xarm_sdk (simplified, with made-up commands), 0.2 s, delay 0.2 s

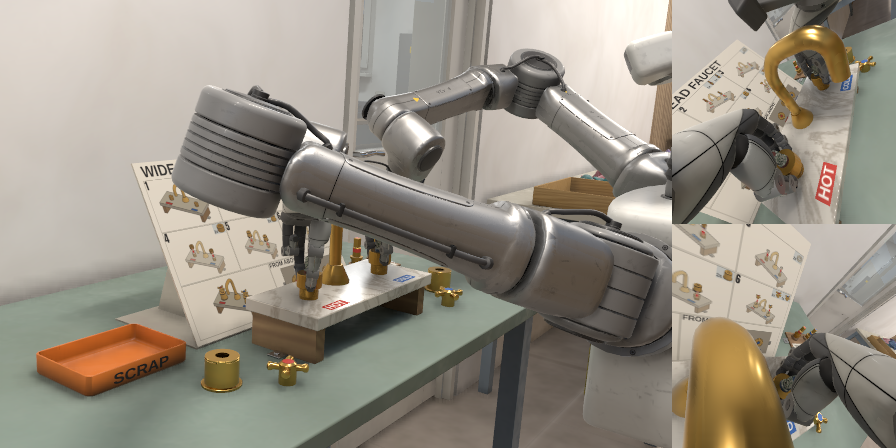R 557 -96 110, -1 -1 -100, 73 -68 0, 32, tips 15 27 134, 26 75 135, 7 75 135, -11 43 68. L 557 108 109, 0 0 -100, -74 68 0, 32, tips 15 -26 134, 26 -75 135, 7 -75 134, -11 -44 67. Base. Camera -112 996 428, 56 -80 -21, -81 -58 5
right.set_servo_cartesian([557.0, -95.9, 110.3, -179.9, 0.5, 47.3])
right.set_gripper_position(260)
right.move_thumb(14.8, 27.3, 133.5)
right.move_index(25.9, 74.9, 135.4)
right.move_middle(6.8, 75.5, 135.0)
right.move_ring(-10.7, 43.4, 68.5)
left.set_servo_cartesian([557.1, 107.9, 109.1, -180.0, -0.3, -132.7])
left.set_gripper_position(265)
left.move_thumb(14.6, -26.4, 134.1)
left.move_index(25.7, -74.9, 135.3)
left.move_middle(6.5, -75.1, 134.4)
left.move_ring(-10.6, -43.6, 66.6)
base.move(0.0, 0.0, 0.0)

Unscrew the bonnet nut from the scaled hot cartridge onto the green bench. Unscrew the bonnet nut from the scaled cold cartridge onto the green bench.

right.set_servo_cartesian([556.0, -96.5, 110.9, -179.6, -0.2, 96.5])
right.set_gripper_position(136)
right.move_thumb(15.8, 42.3, 130.6)
right.move_index(24.8, 64.2, 132.6)
right.move_middle(6.8, 66.5, 132.1)
right.move_ring(-10.7, 44.5, 63.6)
left.set_servo_cartesian([557.2, 106.0, 109.6, -180.0, -0.1, -83.2])
left.set_gripper_position(142)
left.move_thumb(15.6, -40.6, 131.1)
left.move_index(24.6, -64.9, 133.7)
left.move_middle(6.4, -71.5, 133.3)
left.move_ring(-10.6, -44.6, 62.6)
base.move(0.1, 0.0, 0.0)
